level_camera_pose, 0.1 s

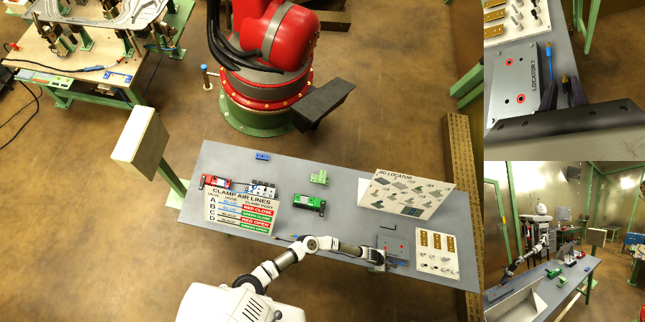R 799 1576 32, 69 70 -19, -24 -2 -97, 26. Base. Camera 1615, -2 92 40, 100 2 0
R700894258569570481476498403026 B500500500

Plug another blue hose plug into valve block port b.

R700885259573561468474481405030
